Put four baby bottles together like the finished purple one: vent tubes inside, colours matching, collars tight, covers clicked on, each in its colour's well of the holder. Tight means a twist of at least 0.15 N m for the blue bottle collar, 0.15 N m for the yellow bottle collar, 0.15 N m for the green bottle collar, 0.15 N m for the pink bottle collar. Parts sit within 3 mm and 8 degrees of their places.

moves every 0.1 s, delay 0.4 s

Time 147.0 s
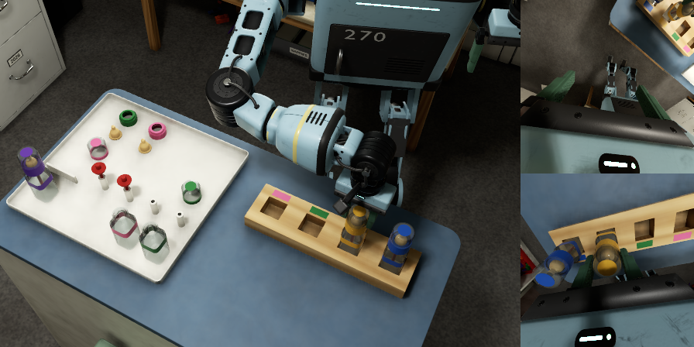C553 R552774426500600500411500545046e484722463 L617708472499600500400499509110e690678472

hold
R500505500
R500509500500500500514
R500507500
hold
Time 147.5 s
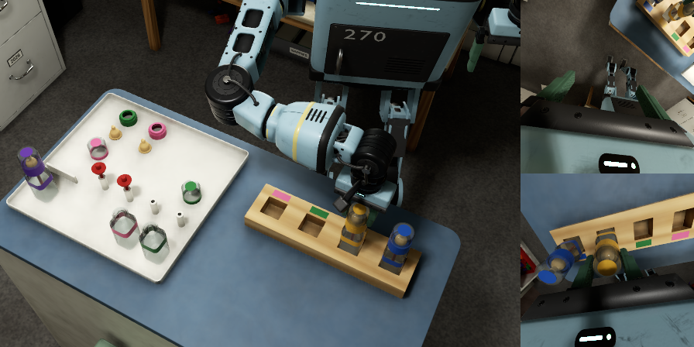C553 R552772426500600499411501545046e484720463 L617708472499600500400499510110e690678472

R500501500
R500499500
R500493500
R500485500
R500478500
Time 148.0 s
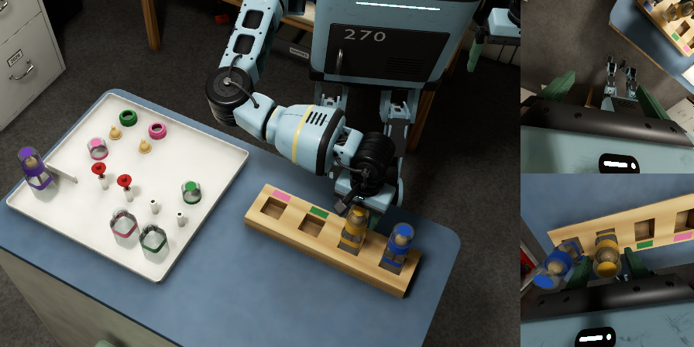C553 R552775426500600500411501545060e484721463 L617708472499600500400499510110e690678472

R498473500501500500506
R489465500
R476461501
R461470501e470482510
R450483502
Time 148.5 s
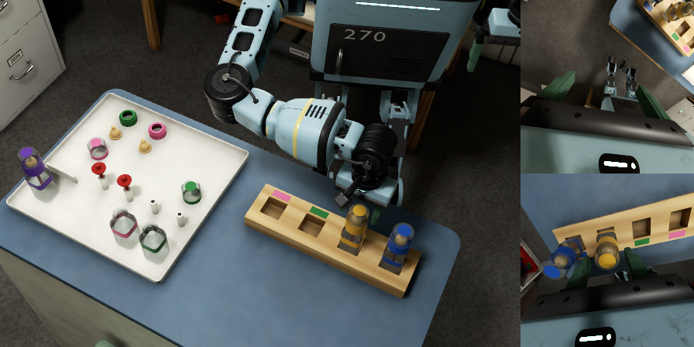C553 R552769426500600499411501545060e484718463 L617708472499600500400499510110e690678472

R445494502
R444500502
R445505502
R445507502
R445509502500500501500e470499527
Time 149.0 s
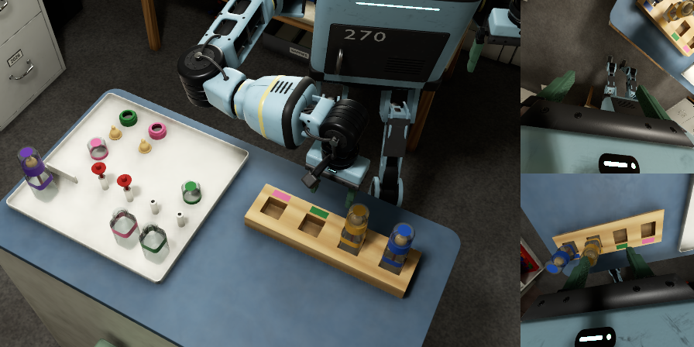C553 R533752426501600500411501545066e472710466 L617708472499600500400499510110e690678472

R445511502
R446513502
R446515501
R447515501
R447516502
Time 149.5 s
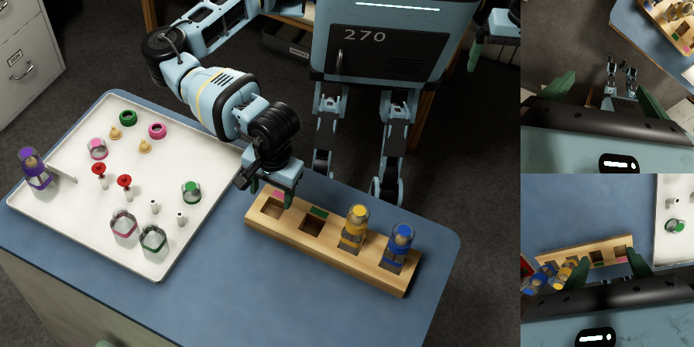C553 R503756426500600500411500545066e452711480 L617708472499600500400499510110e690678472

R447517502e486500521
R447519502e489500518
R447519502e491502517
R450520503e494503512
R457521503
